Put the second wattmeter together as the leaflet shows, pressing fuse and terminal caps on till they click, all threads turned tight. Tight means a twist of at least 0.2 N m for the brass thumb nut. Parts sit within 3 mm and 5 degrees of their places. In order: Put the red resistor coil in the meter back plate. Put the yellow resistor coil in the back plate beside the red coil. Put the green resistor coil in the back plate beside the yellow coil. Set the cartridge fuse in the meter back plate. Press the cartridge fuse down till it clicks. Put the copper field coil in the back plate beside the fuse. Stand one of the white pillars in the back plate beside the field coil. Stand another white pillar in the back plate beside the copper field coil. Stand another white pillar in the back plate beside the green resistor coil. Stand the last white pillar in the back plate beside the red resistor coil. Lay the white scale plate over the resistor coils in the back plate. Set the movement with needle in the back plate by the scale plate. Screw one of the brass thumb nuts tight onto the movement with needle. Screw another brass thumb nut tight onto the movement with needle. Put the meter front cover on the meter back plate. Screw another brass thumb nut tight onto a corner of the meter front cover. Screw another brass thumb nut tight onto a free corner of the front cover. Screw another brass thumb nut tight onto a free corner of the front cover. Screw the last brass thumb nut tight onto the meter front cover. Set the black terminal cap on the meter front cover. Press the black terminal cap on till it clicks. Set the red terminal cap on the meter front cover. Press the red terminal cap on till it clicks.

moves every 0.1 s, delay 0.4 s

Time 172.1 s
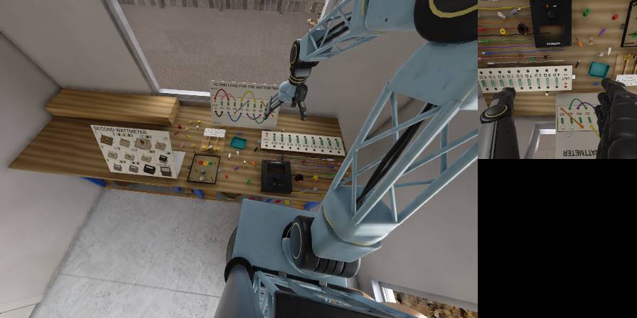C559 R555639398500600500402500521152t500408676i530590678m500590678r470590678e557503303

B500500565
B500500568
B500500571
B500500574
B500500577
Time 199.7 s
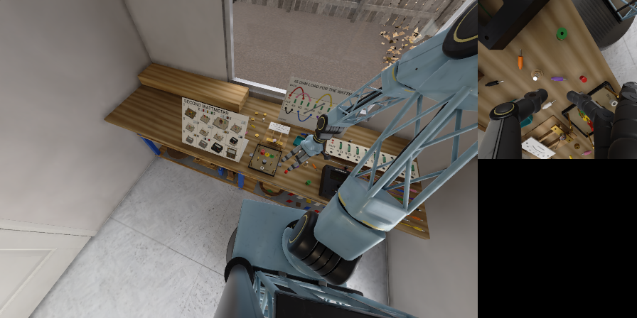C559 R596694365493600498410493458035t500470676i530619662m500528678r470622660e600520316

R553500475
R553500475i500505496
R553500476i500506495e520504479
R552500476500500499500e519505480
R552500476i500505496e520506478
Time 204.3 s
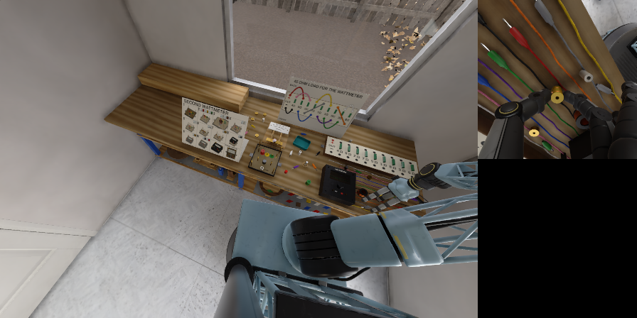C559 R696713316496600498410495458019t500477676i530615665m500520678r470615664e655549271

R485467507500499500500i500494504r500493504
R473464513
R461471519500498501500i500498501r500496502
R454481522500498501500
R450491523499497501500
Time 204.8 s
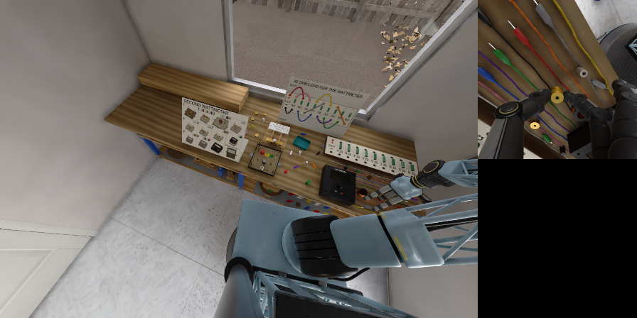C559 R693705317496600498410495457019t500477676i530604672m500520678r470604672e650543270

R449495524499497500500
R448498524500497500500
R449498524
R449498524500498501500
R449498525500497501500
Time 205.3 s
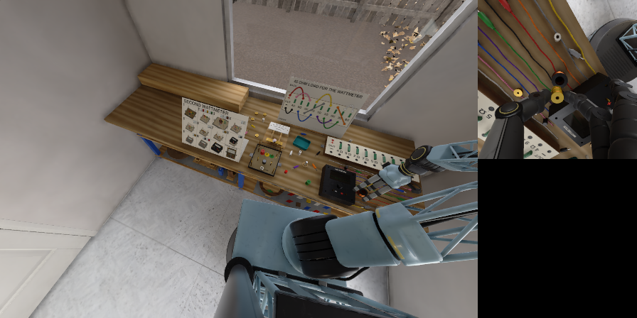C559 R670696328496600497412495454019t500477676i530602673m500520678r470600674e638531278

R448498524500497501500
R449498524500497501500
R449498524500497500500
R449498524500497500500
R448498524
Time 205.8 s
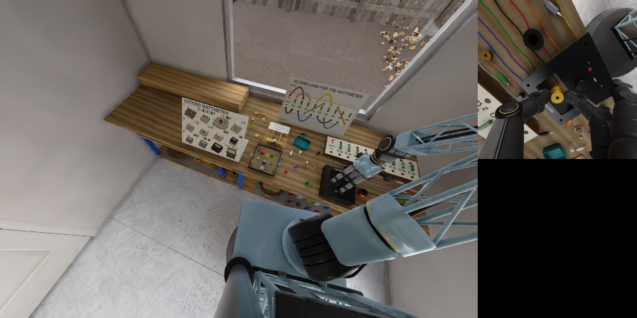C559 R644695341496600497414495450019t500477676i530602673m500520678r470600674e627525291

R449498524500498501500
R449498524500497501500
R449498524500497501500e473497525
R448498524500497500500e472497525
R448498524500497500500e473499524
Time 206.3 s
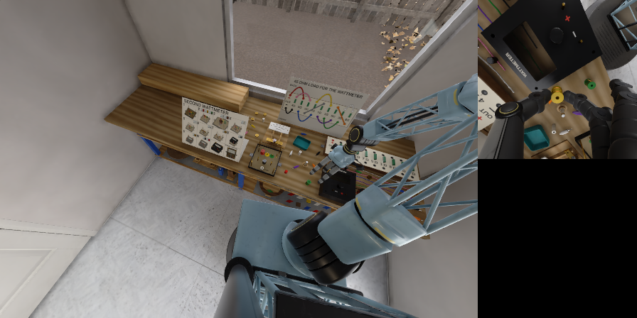C559 R618694354496600497416495446019t500477676i530602673m500520678r470600674e615522305

R449498523e475500522
R449498524501498501500e475501521
R449498524501497501500e475502521
R449498524500497501500
R449498524500497500500
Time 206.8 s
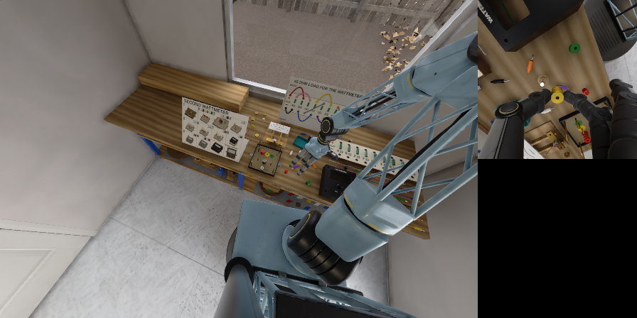C559 R591693367496600496419495442019t500477676i530602673m500520678r470600674e601521318

R448499524500497500500
R448502523
R451506522500498501500
R458515520500498501500
R466522516501498500500
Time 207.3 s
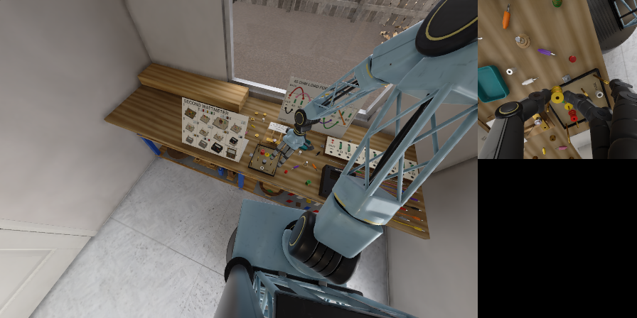C559 R565693380497600496422495438019t500477676i530602673m500520678r470600674e587523329

R480523509
R491517504
R499509501500500501500
hold
hold
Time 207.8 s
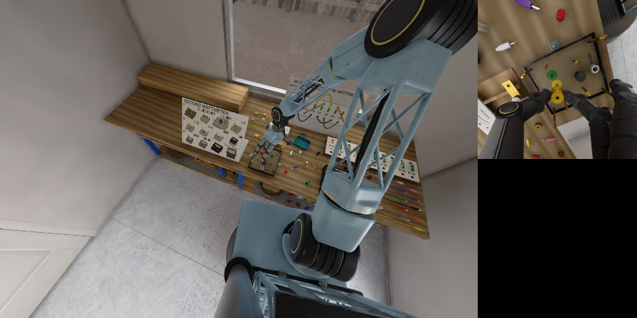C560 R545701389497600496423495436019t500477676i530602673m500520678r470600674e575531342

hold
hold
hold
R501501499
R501503499501500500500
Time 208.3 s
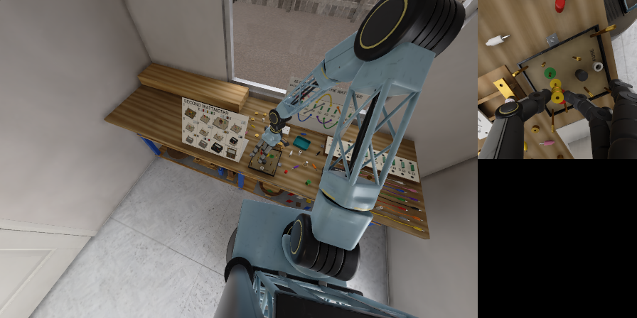C559 R545703389496600496423494436019t500477676i530602673m500520678r470600674e576533344

R501504499
R501504499
R501505499501500500500
R501505500
R500505500
R500505500
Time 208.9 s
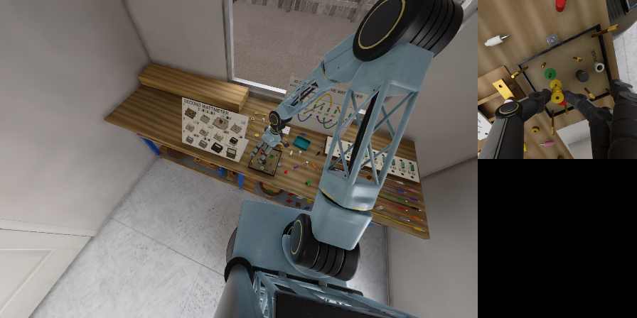C559 R545705389496600497423495436019t500477676i530602673m500520678r470600674e575533345

R500506500
R500505500
R500505500
R500505500
R500505500
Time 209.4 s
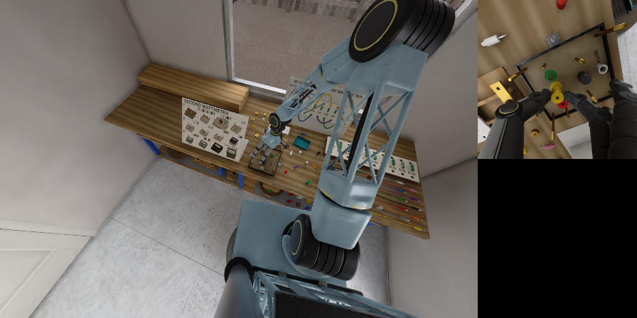C559 R545707389496600498423495436019t500477676i530602673m500520678r470600674e574535347

R500505500
R500505500
R500505500
R500505500
R500505499
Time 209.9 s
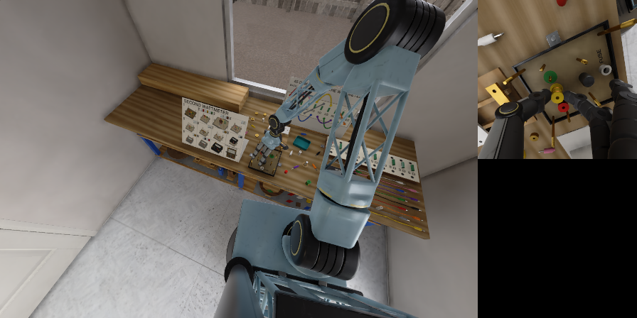C559 R545710389496600498423495436019t500477676i530602673m500520678r470600674e574537349

R500504500
R500499500
hold
hold
hold
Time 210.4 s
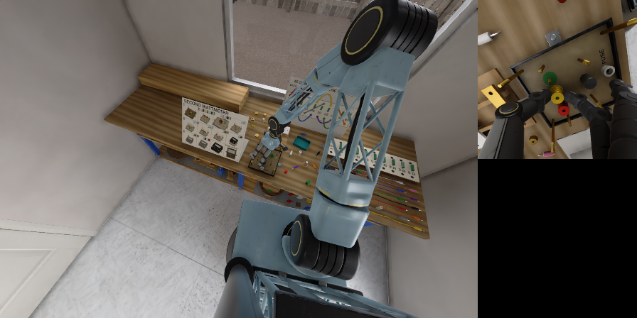C559 R545712389496600498423496436019t500478676i530602673m500520678r470600674e573538350

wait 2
Rt500503499i500499500m500496499
R501499500t500501500i500499500m500499500
Rt500499500i500501500m500501500
R500498500i500501500
R500494500t500498500m500501500
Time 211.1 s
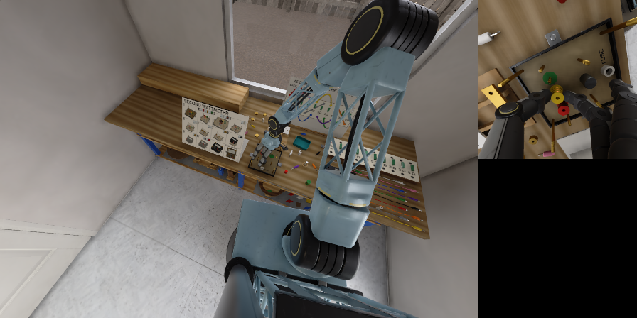C559 R545712389496600498423495436019t500477676i530602673m500520678r470600674e573538350

R500490499
R500484499t500495500m500504500
R500482500i500511493m500505500r500512493
R500487500i500514491r500518489
Ri500514490r500518488
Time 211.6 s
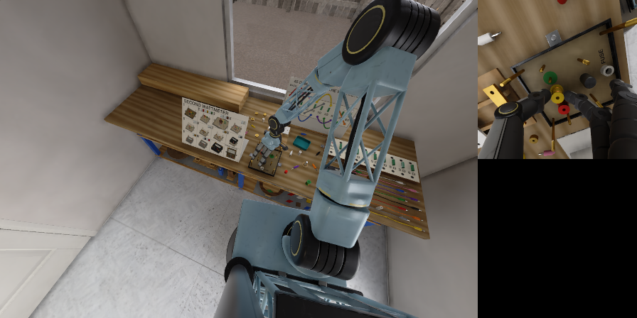C559 R545710389496600498423496436023t500476676i530603673m500522678r470600674e574536348

Ri500510492r500513490
Ri500508493r500508493
R501499500t500499500i500507494
R501493499t500498500m500502500r500503498
R504485496
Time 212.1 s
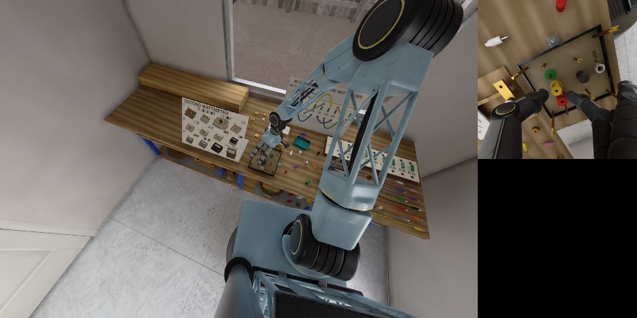C559 R545705389496600498423496436032t500471676i530616664m500526679r470618663e575533345

R514480487500499500500
R525480478500498500500i500501499
R534488471
R539497466499498500500
R541505464499498500500
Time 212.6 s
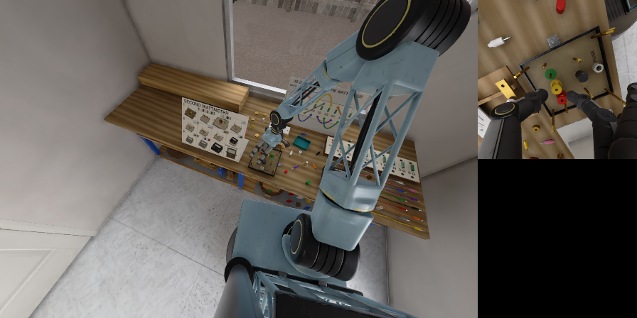C559 R548700387496600498424496435035t500470676i530624658m500528679r470625657e577529340

R541507464499498500500
R541508464
R541509464500499500500
R541509464500498500500
R541508464499498499500
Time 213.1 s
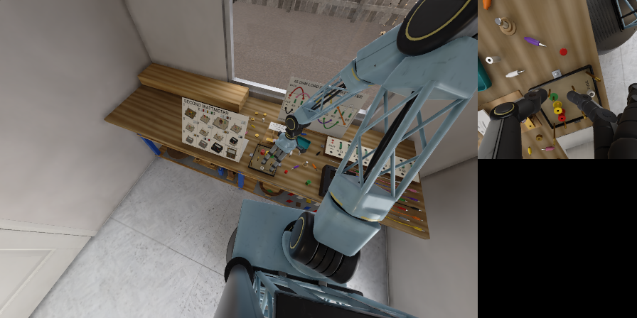C559 R565698371496600498426495433036t500469676i530625657m500528679r470625657e588523329

R540508464499498499500
R539508466
R533507470499499500500
R526505477
R517504485500499499500
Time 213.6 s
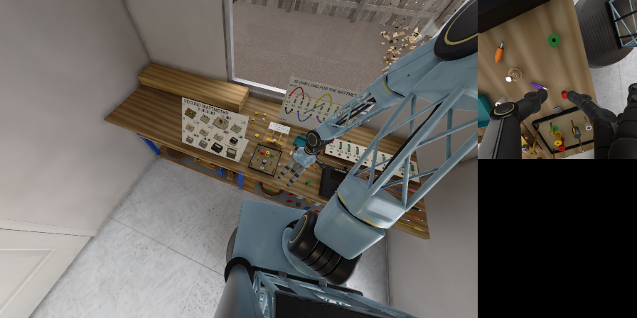C559 R586702352496600497428495431036t500469676i530625657m500528679r470625657e599523321

R510502491500499499500
hold
hold
hold
R500500500
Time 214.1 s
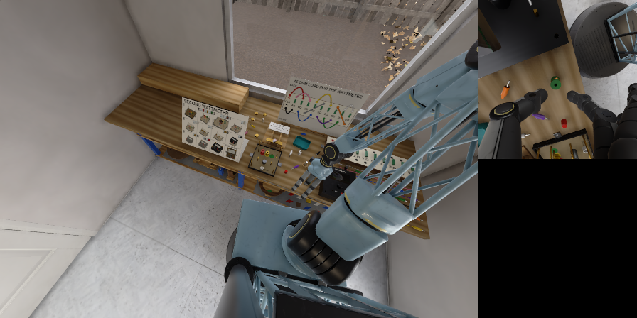C559 R599705339496600497430495429036t500469676i530625657m500528679r470625657e607524316

hold
hold
hold
R501505500
R502511499
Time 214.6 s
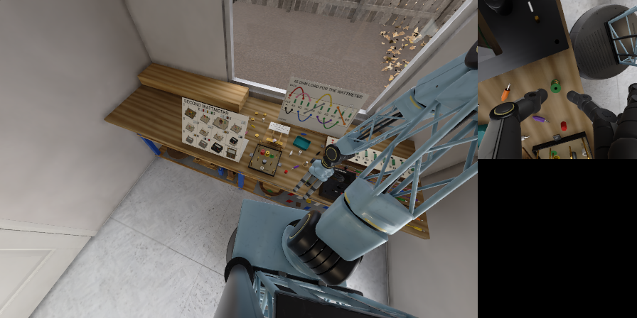C559 R600705339496600496430495429036t500469676i530625657m500528679r470625657e607524316

R501514499
R501514500
R500513500
R500512500
R500507499
hold
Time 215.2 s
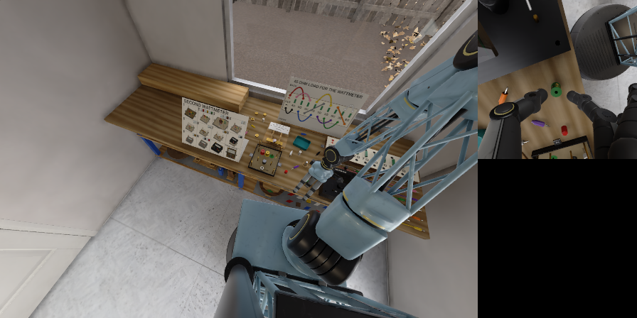C559 R600710339496600496430495429036t500469676i530625657m500528679r470625657e606527323

hold
Rt500503500m500497500
Rt500506500m500494500
hold
Rt500506500m500494500
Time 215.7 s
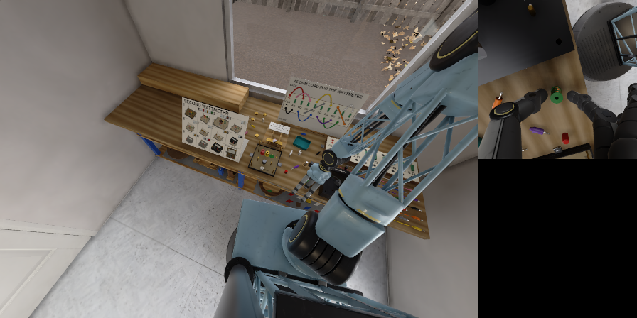C559 R600714339496600496430495429036t500469676i530625657m500528679r470625657e605530327

Rt500506500m500494500
Rt500506500m500494500
Rt500503500m500497500
Rt500503499i500498502m500494498r500499501
Rt500505498i500493506m500491496r500495504
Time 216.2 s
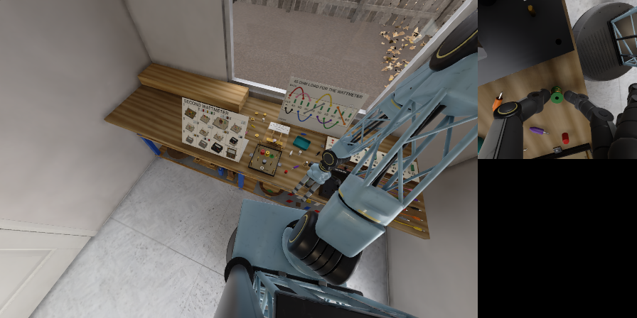C559 R600714339496600496430495429021t500476676i530625657m500521679r470625657e605530327

Ri500493506r500492506
Rt500507498i500492506m500490497r500493506
Ri500492506r500492506
Ri500492506r500492506
R500498501t500506498i500492505r500492505
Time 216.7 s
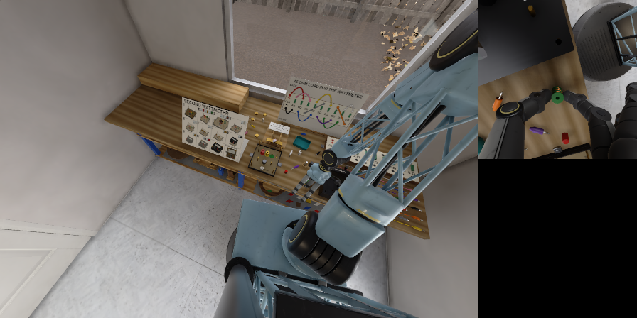C559 R600714339496600496430495429018t500478676i530620661m500519678r470620661e604530327

R499489502i500492505r500493505
R496479504i500493504r500493504
R488471511i500492504r500494503
R478469521500499500500e492480476
R469473529r500496502e486485488
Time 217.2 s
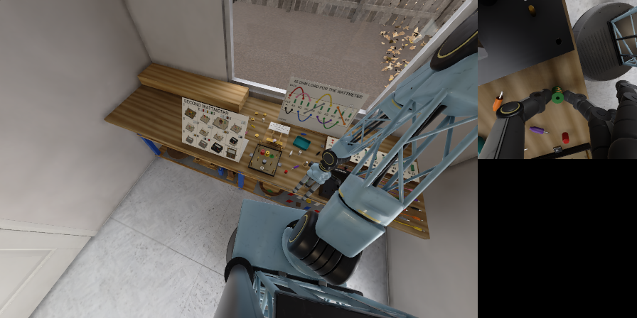C560 R600712339496600496430495429018t500478676i530608669m500520679r470609669e605529325

R464479533500498501500e485492499
R463485535500498501500e485497507
R462489537500498501500
R461490537500498500500
R461490537500498500500
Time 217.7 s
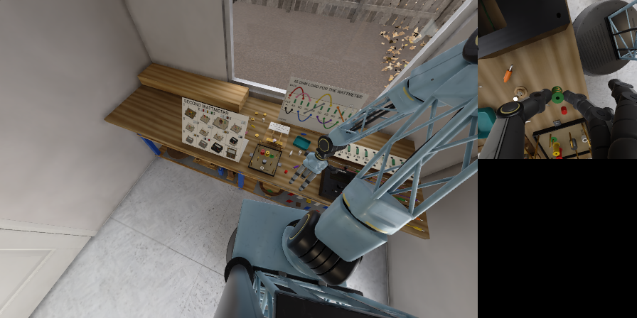C559 R588698350497600496431495428018t500478676i530600673m500520679r470601673e600520316

R461491537500498501500
R462493536501498501500
R463500536501498501500
R463507535501498500500
R471519527500498500500
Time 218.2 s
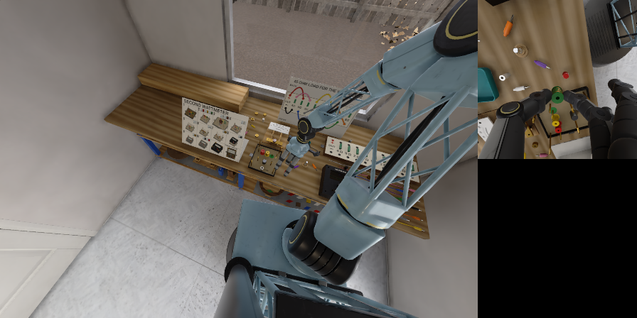C559 R569693370497600496434495425018t500478676i530600673m500520679r470600674e592521324

R481527518
R491525508
R497516503
R500507500
hold
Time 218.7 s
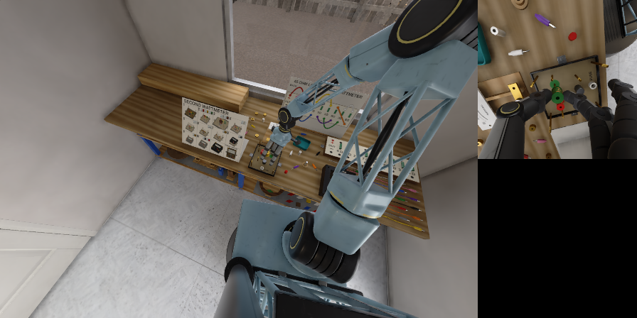C559 R553699385497600495436495423018t500478676i530600673m500520679r470600674e585530338

hold
hold
hold
R501501500
R501503500
R502504500500500501500
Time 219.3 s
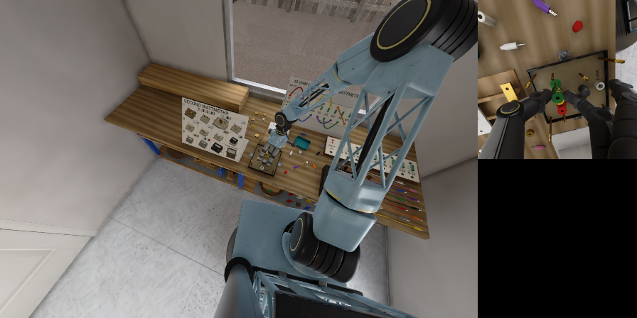C559 R552703386497600496436495423018t500478676i530600673m500520679r470600674e583533342

R502504500
R502505500
R501505500
R500505500
R500505500
R500505500
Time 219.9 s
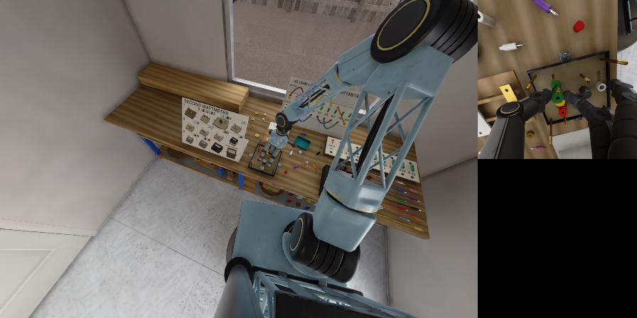C559 R553705386496600496436494423018t500478676i530600673m500520679r470600674e584534343

R500505500
R500505499
R500505499
R500505500
R500505500
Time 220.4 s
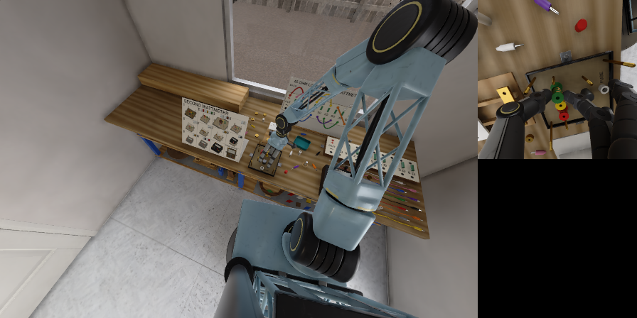C559 R553708386496600496436494423018t500478676i530600673m500520679r470600674e584536345

R500505500
R500505500
R500505500
R500505500
R500500500
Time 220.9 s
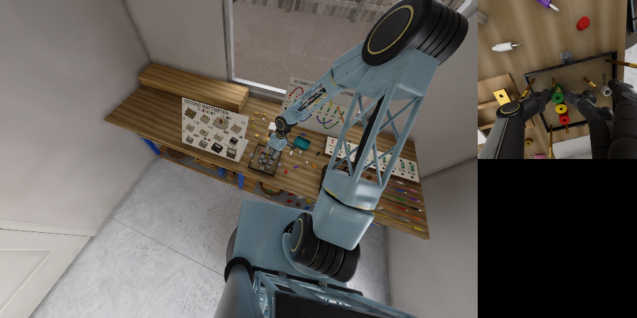C559 R553711386496600496436494423018t500478676i530600673m500520679r470600674e583538347

hold
hold
hold
hold
hold
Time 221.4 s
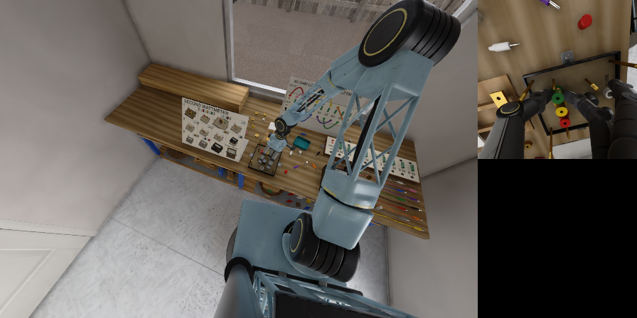C559 R553712386496600496436494423018t500479676i530600673m500520679r470600674e583539348

hold
Rt500502499m500495498
R500499500t500499500m500500501
Rm500501500
R500498500m500501500
R500494500t500499500m500501499
R500490500t500498500m500501500
R500484500t500494500i500503498m500505500r500503498
R500483500i500513493m500506499r500513492
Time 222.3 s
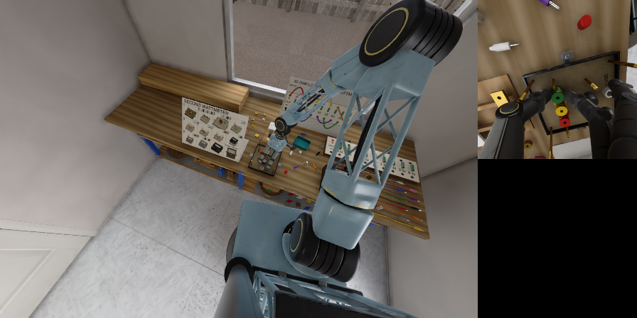C559 R553712386496600496436494423021t500477676i530600673m500521679r470600674e583538347

R501488500i500515491m500504499r500518489
R500495500i500514491r500518488
Ri500513491r500512491
Ri500510492r500506495
R500498499t500503500i500507494m500498500r500504496
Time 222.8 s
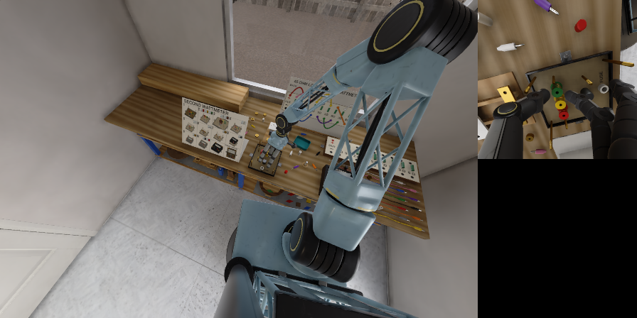C559 R553705386496600496436495423031t500472676i530610668m500526678r470611667e584534343

R501489500t500502499
R503478499t500507498i500499501m500490497r500500499
R513467496500501500500t500502500i500501500m500499500r500503497
R525464492500503500500t500502499m500497499r500504497
R540477488500504500500t500507498i500496504m500491497r500502498
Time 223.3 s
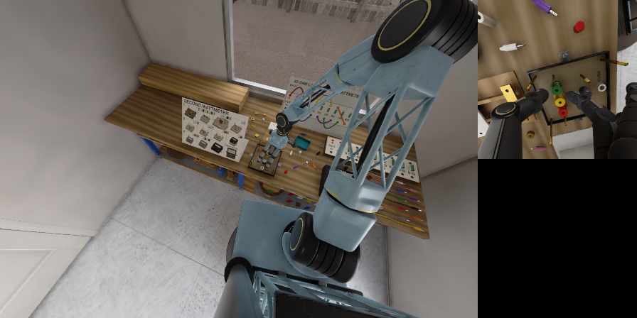C559 R553704386496600496436494423030t500472676i530624658m500526678r470623659e585533341

R549495485500505500500t500500501i500500499m500501501r500504496
R553510485500505500500
R553516484499505500500t500497501
R553518484499505500500i500503497r500501499
R552519485500506499500t500499500i500503497
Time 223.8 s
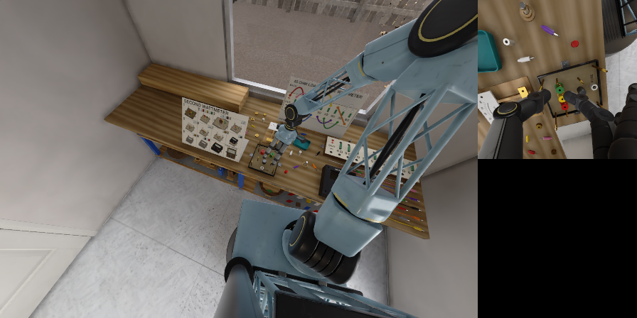C559 R565690382496600497433495426016t500478675i530623658m500517676r470622659e594524327

R547517486500505499500i500503497
R540514488500504499500i500503497
R529510491500503499500i500506495
R518506494
R508503498i500505496
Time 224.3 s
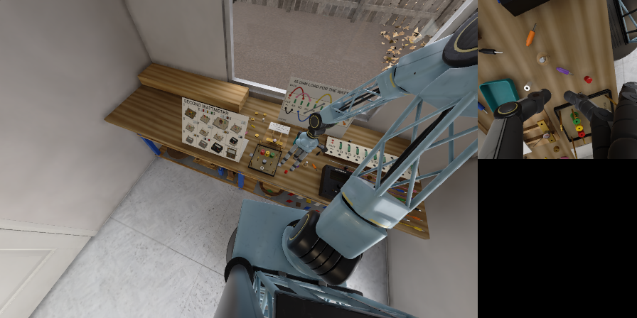C559 R592699374496600497426495433023t500476676i530619662m500522678r470625657e608529323

Ri500503497
R500500500500500500500
hold
hold
hold
